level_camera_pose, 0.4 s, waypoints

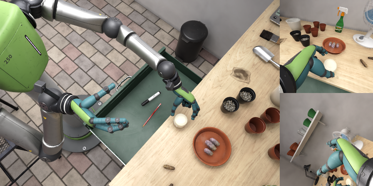R -71 542 192, 93 -14 33, 32 -10 -94, 96, tips 15 -12 123, 21 106 124, 4 106 125, -13 107 122, -28 104 102. L 182 886 260, -10 77 -64, -99 0 16, 75, tips 15 -3 126, 23 -92 126, 6 -93 125, -10 -40 66, -22 -39 60. Camera 1124, -1 92 38, 100 1 0
R482636298593486533532490406096t500500500i500500500m500500500r500500500l500500500 L546721315490577436401500516075t500500500i500500500m500500500r500500500l500500500

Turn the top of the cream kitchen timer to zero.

R482635298 L545729312490576436401500516066t500497499i501500499m501502500r500499500l501500500
